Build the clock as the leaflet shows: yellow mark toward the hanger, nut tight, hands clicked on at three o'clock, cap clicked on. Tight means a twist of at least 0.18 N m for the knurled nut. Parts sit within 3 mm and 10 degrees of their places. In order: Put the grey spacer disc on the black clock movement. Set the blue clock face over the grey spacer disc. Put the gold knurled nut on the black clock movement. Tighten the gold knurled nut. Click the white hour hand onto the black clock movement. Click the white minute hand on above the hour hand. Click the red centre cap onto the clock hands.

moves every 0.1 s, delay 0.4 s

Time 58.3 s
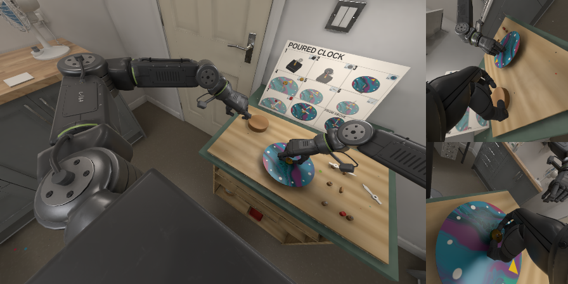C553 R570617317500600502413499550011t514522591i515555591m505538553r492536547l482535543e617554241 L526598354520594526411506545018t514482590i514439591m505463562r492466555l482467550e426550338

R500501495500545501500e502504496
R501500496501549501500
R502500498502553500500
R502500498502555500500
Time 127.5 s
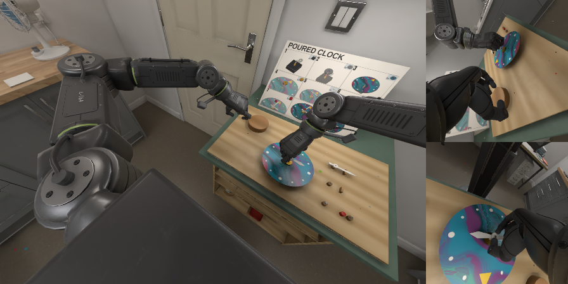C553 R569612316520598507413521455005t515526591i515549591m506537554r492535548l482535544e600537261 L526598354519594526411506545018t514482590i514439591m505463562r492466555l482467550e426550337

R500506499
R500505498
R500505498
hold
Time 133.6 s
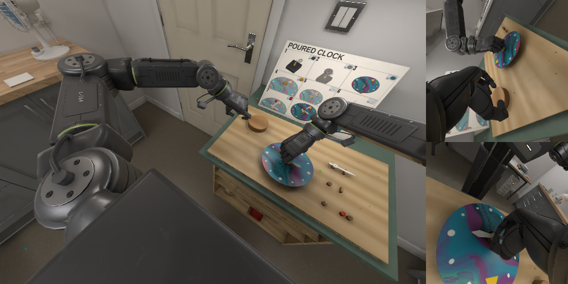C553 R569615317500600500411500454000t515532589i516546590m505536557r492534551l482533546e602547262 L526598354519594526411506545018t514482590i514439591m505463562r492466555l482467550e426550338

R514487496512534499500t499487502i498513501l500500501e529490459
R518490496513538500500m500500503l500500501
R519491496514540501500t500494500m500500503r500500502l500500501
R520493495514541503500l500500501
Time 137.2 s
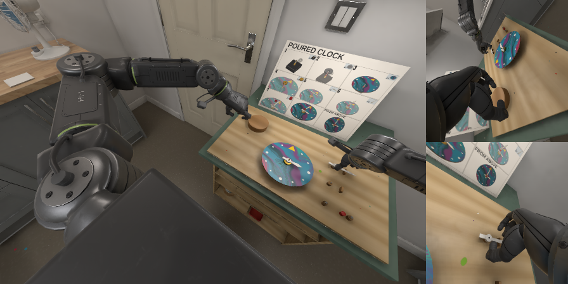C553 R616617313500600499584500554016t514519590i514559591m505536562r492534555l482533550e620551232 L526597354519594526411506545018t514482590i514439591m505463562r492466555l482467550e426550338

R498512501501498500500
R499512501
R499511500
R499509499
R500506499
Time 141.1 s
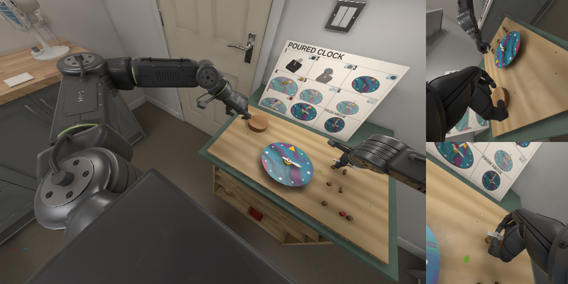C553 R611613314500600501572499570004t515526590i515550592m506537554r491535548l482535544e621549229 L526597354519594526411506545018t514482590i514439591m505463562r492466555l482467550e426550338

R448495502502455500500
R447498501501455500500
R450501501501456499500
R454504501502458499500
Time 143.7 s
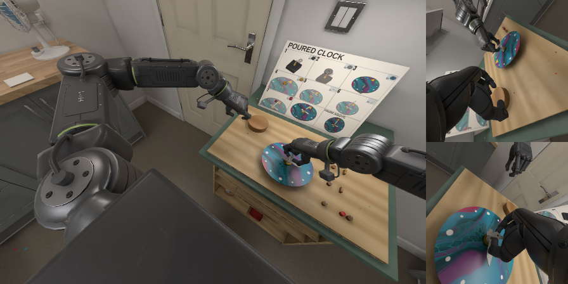C553 R570612317498600507448493585004t515526590i515550592m506537554r491535548l482535544e620546233 L526598354519594526411506545018t514482590i514439591m505463562r492466555l482467550e426550338

R500502499
hold
Rt501503499
hold
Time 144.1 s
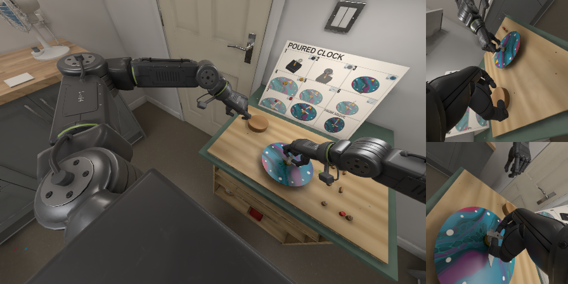C553 R570613317497600509448491585004t515526590i515550592m506537554r491535548l482535544e620547233 L526598354519594526411506545018t514482590i514439591m505463562r492466555l482467550e426550338

hold
R499501499
R500502499
R500503499
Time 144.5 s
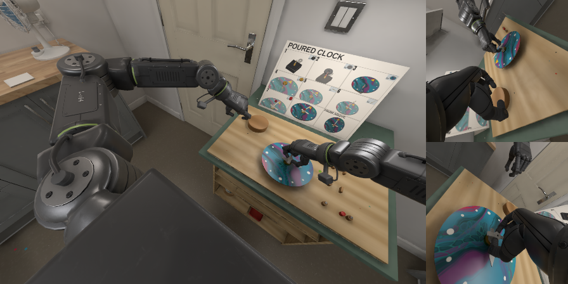C553 R570613317497600509448491585005t515526590i515550592m506537554r491535548l482535544e620548233 L526598354519594526411506545018t514482590i514439591m505463562r492466555l482467550e426550338

R500503498
R499503498
Rt500503500
Rt500501500i500499499
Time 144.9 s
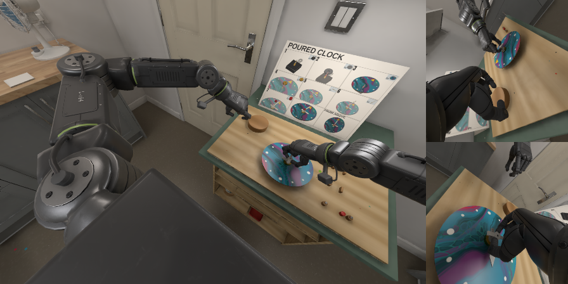C553 R570614317497600509448491585005t515526590i515550591m506537554r491535548l482535544e620548233 L526598354519594526411506545018t514482590i514439591m505463562r492466555l482467550e426550338

R500500499t500499500i500501500
Rt500499500
Rt500498500i500502500
Rt500497500i500502500
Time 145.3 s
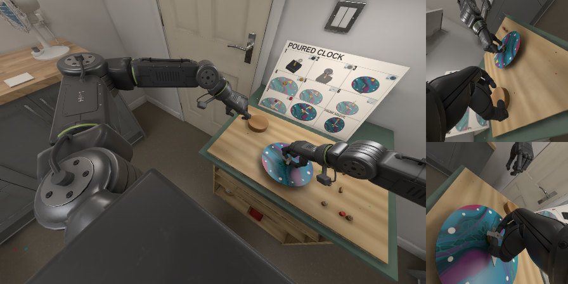C553 R570615317497600509448491585005t515526590i515550591m506537554r491535548l482535544e620548233 L526598354519594526411506545018t514482590i514439591m505463562r492466555l482467550e426550338

Rt500494500i499507500m500500501r500500501l500500501
Rt500497500i499506500m500499504l501498502
Rm500500505r500499505l500499502
Rm500500505l501498503
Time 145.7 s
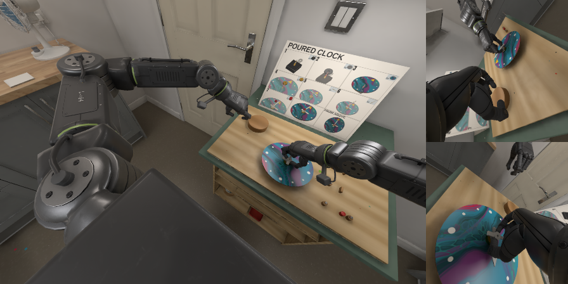C553 R570615317497600509448491585007t515524590i515552592m506537554r491535548l482535544e620549233 L526598354519594526411506545018t514482590i514439591m505463562r492466555l482467550e426550338

Rm500500505
R500497499r500500502l501499502
R500496499r500500502
R500494499l500500501
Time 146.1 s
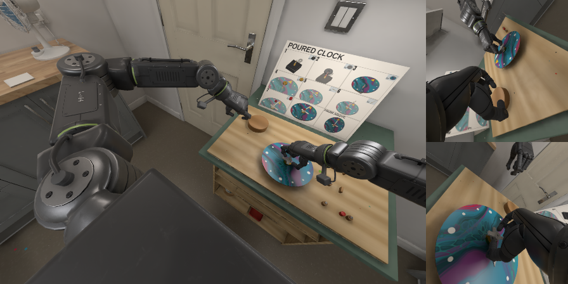C553 R570615317497600509448491585014t515521590i514558592m506537559r492534552l482533546e620549233 L526598354519594526411506545018t514482590i514439591m505463562r492466555l482467550e426550338

R499494499r500500502l500500501
Rl500500501
R499497498l500500501
hold
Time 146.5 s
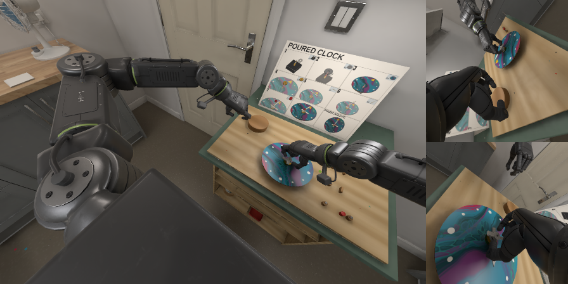C553 R570614317497600509448491585014t515521590i514558592m506537562r492534554l482532548e620548233 L526598354519594526411506545018t514482590i514439591m505463562r492466555l482467550e426550338

hold
hold
R500500499499500500500t500503500i500497500
R500499500495500498500t500505500i501495500
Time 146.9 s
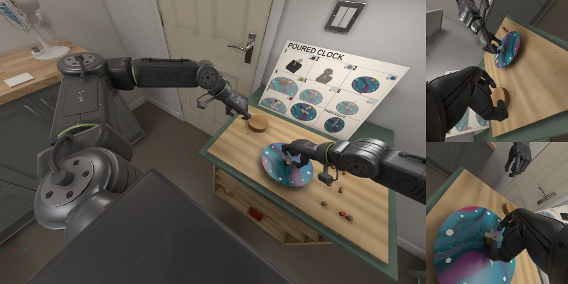C553 R570613317497600509448491585014t515521590i514558592m506537562r492534555l482532549e620548233 L526598354519594526411506545018t514482590i514439591m505463562r492466555l482467550e426550338

R500498500491500497500
R500498500492500497500i501496500
Rt500502500i500498500
hold
Rt500499499i500498499
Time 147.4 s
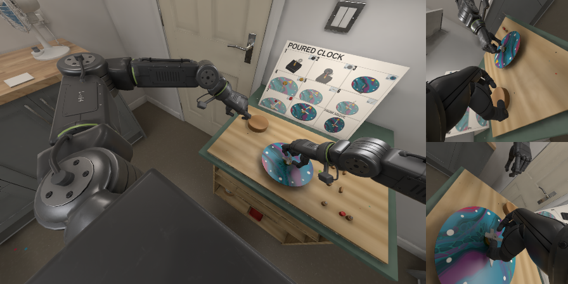C553 R570613317498600505448494585009t515524591i515555592m506537562r492534556l482532550e619546235 L526598354519594526411506545018t514482590i514439591m505463562r492466555l482467550e426550338

Rt500501498i501495498m500500498r500500497l501501498
Rt500503500i500497500m499500500r500499500l500501500
Rm500500501r500500501l500500501
Rt500501501i500501501
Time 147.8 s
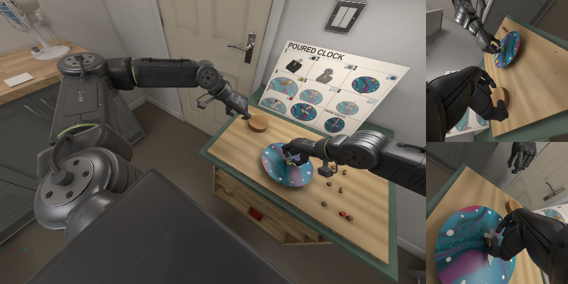C553 R570612317500600500448500585005t515526590i515552592m506537562r492534556l482532550e618545236 L526598354519594526411506545018t514482590i514439591m505463562r492466555l482467550e426550338

Rt500501499i500497499m500500499r500501500l501500500
Rt500501500i500500501m499500500l501500500
R500501499t500501500i500498500m499500500r500500499
R500503499i500501501m500500501
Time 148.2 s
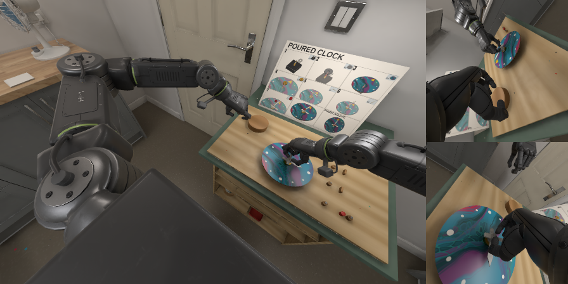C553 R570612317500600500448500585001t515529590i515548591m505537562r492534556l482533550e618545236 L526598354519594526411506545018t514482590i514439591m505463562r492466555l482467550e426550338

R500505499i500501500
R500505498
R500506498r500500501
R500507499
R500508499
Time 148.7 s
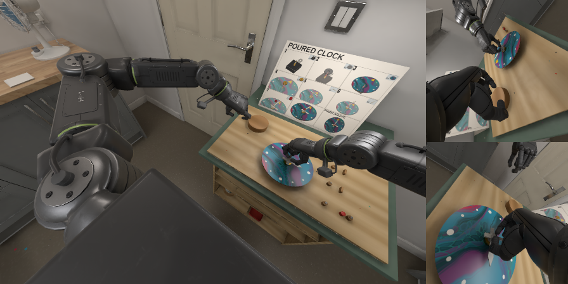C553 R570613317500600500448500585000t515530590i516548591m505536562r492534555l483533550e618546237 L526598354519594526411506545018t514482590i514439591m505463562r492466555l482467550e426550338

R500509499t500502500i500498500m500500499r500500499l500500499
R500509498t500503500i500497500m500500497r500500497l500500498
R500510498
Rm500500497l500500498
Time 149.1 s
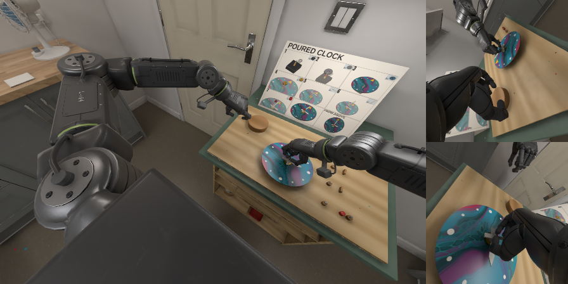C553 R570614317500600500448500585000t515530589i516548590m505536562r492534556l483533550e619547237 L526598354519594527411506545018t514482590i514439591m505463562r492466555l482467550e426550338

Ri500499501m500500497r500500498l500500498
hold
R501500499500500500500
Rm500500497r500500498l501501498
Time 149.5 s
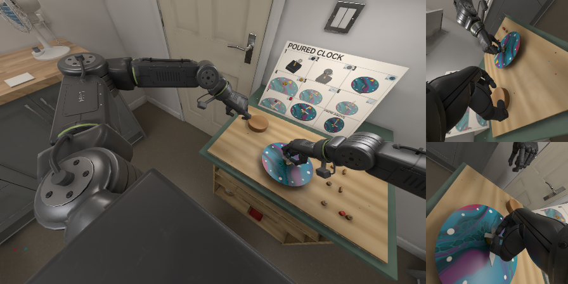C553 R570614318500600501448500585000t514531587i516546588m505537559r492534553l482533548e619547237 L526598355520594527411506545018t514482590i514439591m505463562r492466555l482467550e427550338

hold
Ri500499501r500500498
Rt500502500m500501499r500501498l500501499
hold
R500499498
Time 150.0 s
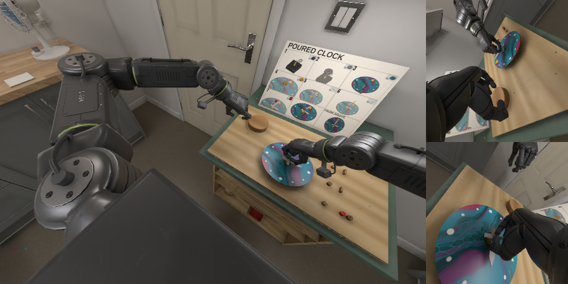C553 R570614317500600500448500585000t515532588i516545589m505537555r492534550l483534545e619547237 L526598354519594526411506545018t514482590i514439591m505463562r492466555l482467550e426550338

R499492498499500500500t500498501i499503501m500500502r500500501l500500501
R500483497500501500500t500492502i499509502m500498504r500498503l501499504
R504477492504506498500t499488502i498513502m500499504r500499505l500499503
R510476483508513497500
R520480469512521496500m500501505r499501503l500500501
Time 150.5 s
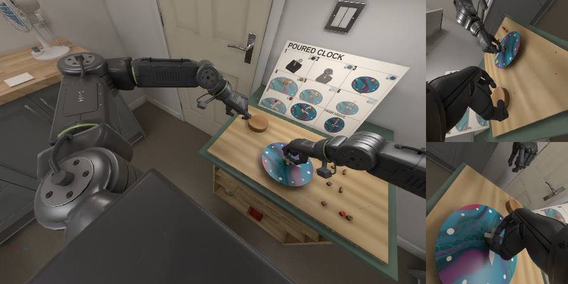C553 R570612317500600500448500585000t515532589i516546590m505537555r492534549l482534545e618546236 L526598354519594526411506545018t514482590i514439591m505463562r492466555l482467550e426550338

R528485456515527497500t500498500r500500502l500500501
R536491447515532499500m500500503
R541497442512534502500r500500501l500500501
R544503441505535505500l500500501
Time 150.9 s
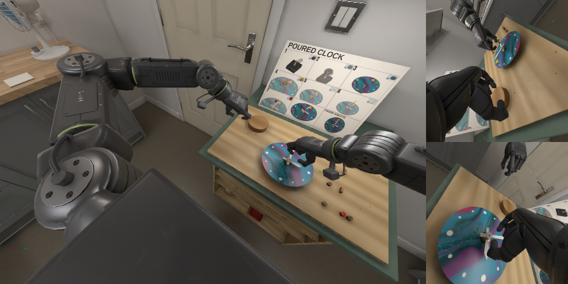C553 R575605311505599509463493593014t514521591i514558592m505536560r492534554l482533548e621543227 L526598354520594526411506545018t514482590i514439591m505463562r492466555l482467550e426550337

R544510442498535507500
R540517447491533509500e491507449
R535524455488530509500l500500501e492504466
R527529466487525508500e495504484
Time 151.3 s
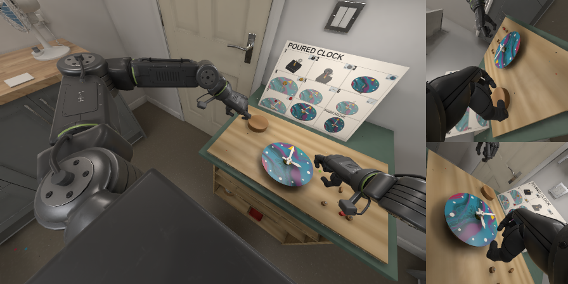C553 R587604295508598520497480598014t514521591i514558592m505537562r492534555l482533549e624551200 L526598354519594526411506545018t514482590i514439591m505463562r492466555l482467550e426550338

R519530476488520506500e499505496
R510526486492512504500l500499500e501504503
R505519493495506502500
R501512496
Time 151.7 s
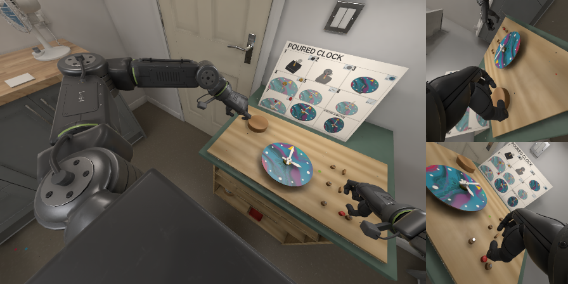C553 R600612277502600506537494593014t514521591i514558592m505536562r492534555l482533550e621553185 L526598354519594526411506545018t514482590i514439591m505463562r492466555l482467550e426550338

R500506498
hold
hold
hold
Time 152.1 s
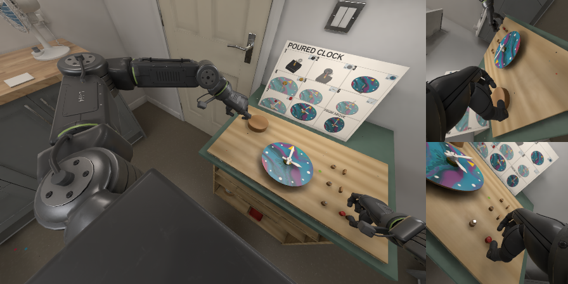C553 R602618275499600500544501590014t514521591i514558592m505536562r492534555l482532550e621554186 L526598354519594526411506545018t514482590i514439591m505463562r492466555l482467550e426550338

hold
hold
R499500500
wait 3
R499503500
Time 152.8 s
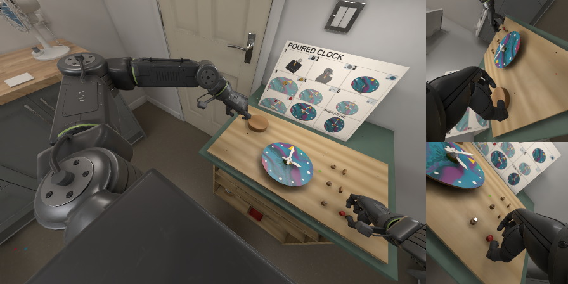C553 R602619275499600499544501590014t514521591i514558592m505536562r492534555l482532550e621554186 L526598354519594526411506545018t514482590i514439591m505463562r492466555l482467550e426550338

R499507500501500499500
R500511501
R500512500
R500510500
R499508499
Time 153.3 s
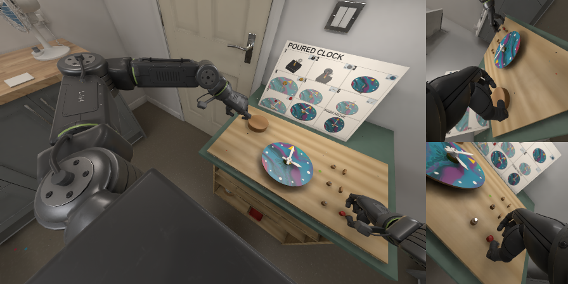C553 R602620275499600500544501590014t514521591i514558592m505536562r492534555l482532550e621555187 L526598354519594526411506545018t514482590i514439591m505463562r492466555l482467550e426550338

R499505500
R499503500t501503500i501497500
Rt501505500i501494500
R500500499
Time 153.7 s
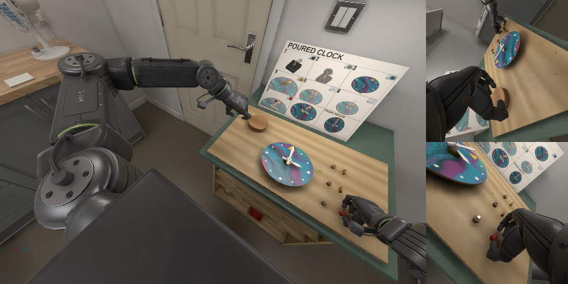C553 R602624275500600500544500590014t514521591i514558592m505536562r492534555l482532550e621556188 L526598354519594526411506545018t514482590i514439591m505463562r492466555l482467550e426550338

R500500499t500503500i500494500
Ri501494500
Rt500501500i501494500
Rt500502500i501494500
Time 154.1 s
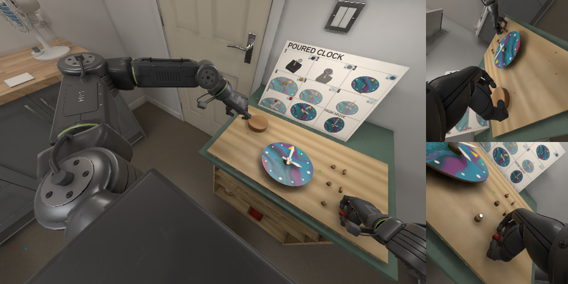C553 R602625275500600500544500590008t515524591i515554592m505536562r492534555l482532550e622557188 L526598354519594526411506545018t514482590i514439591m505463562r492466555l482467550e426550338

Rt500500499i500498499
Rt500503498i500497497m500500498r500500498l501501499
Rm500500497l501501498
Rt501506498i501495498r500500497
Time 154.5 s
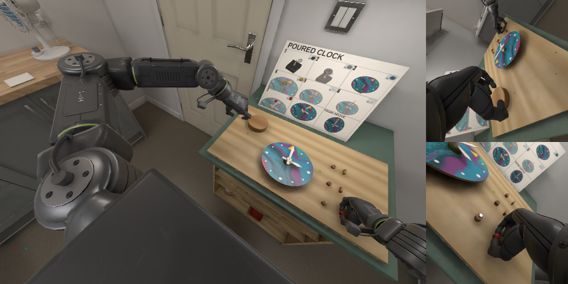C553 R602625275500600500544500590004t515526591i516548593m505536562r492534555l482532550e621557188 L526598354519594526411506545018t514482590i514439591m505463562r492466555l482467550e426550338

R499498499m500500497l500500498
R499496499t501504499m500500497r500500498l500500498
R500493499r500500498
R500491499m500500497r500500498l500500498
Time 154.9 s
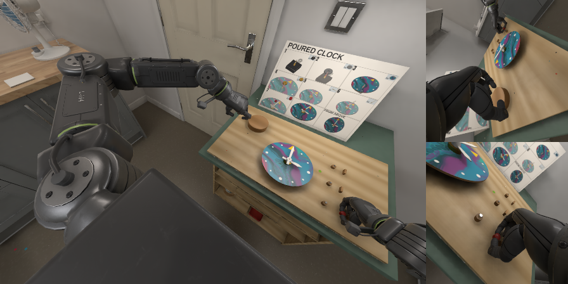C553 R602625275500600500544500590003t515526590i515548591m505537560r492534554l482533548e621557188 L526598354519594526411506545018t514482590i514439591m505463562r492466555l482467550e426550338

R500490499
R499490499r500501498l500501498
R499492500
R499494499
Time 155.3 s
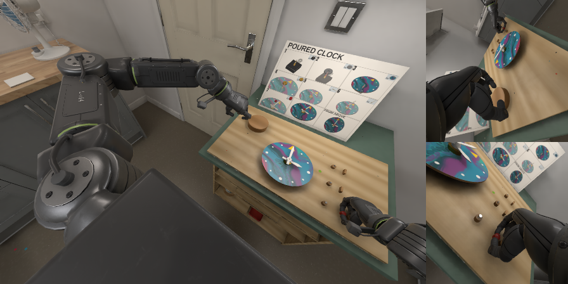C553 R602624275500600500544500590003t515526590i516547592m505537557r492534551l482533546e621556188 L526598354519594526411506545018t514482590i514439591m505463562r492466555l482467550e426550338

hold
Rm500501499r500501499
hold
hold
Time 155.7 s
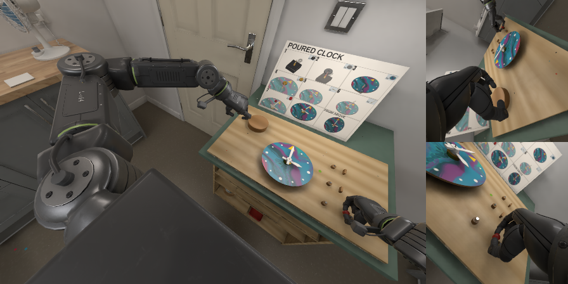C553 R602621275500600500544500590003t515526590i516547592m505537555r492534549l482534544e621555187 L526598354519594526411506545018t514482590i514439591m505463562r492466555l482467550e426550338

R498491502t500508496i501492495
R495483506500498500500t501513494i502488492
R488475514501496499500t502515492i503486490
R481473524501493499500t502516492i503485490m500500499r499501499l500501499
R471475536502491499500e508487546
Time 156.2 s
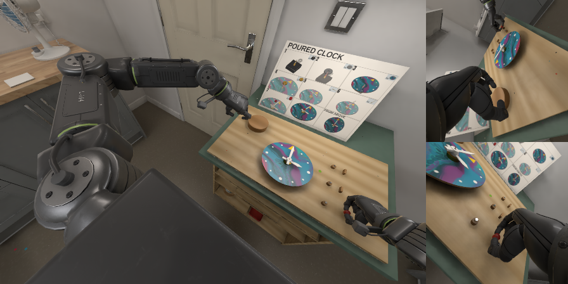C553 R602620275500600500544500590003t515526590i515547592m505538554r492535548l482534544e621555187 L526598354519594526411506545018t514482590i514439591m505463562r492466555l482467550e426550338

R464479546502489500500e507487560
R458485553502488499500r500500499e504487571
R456490556502488499500
R456495555502488499500
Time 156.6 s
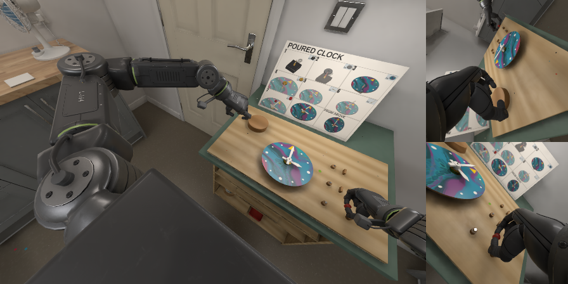C553 R598612281501600501539499592003t515527590i516547592m505538554r491536548l482535544e623552195 L526598354519594527411506545018t514482590i514439591m505463562r492466555l482467550e426550338

R459500551503489500500
R465504543502490500500e487502553
R472505535503491500500
R480507524502494499500
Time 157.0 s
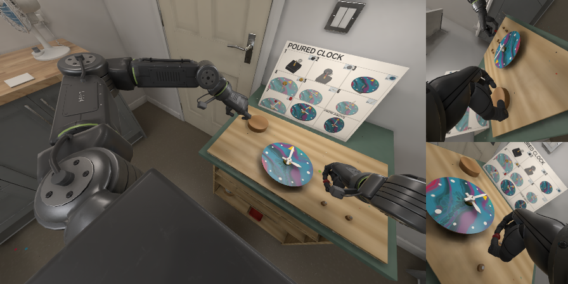C553 R582608302502600503524497597003t515527590i516547592m506537553r491536547l482535543e623549220 L526598354519594526411506545018t514482590i514439591m505463562r492466555l482467550e426550338

R488507514502496499500
R494506507
hold
R499501501501499501500
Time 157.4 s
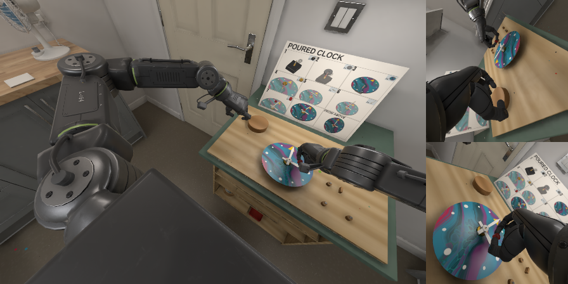C553 R572609315502600505514495599003t515527590i516547592m506537553r491536547l482535543e619550235 L526598354519594526411506545018t514482590i514439591m505463562r492466555l482467550e426550338

hold
hold
hold
hold
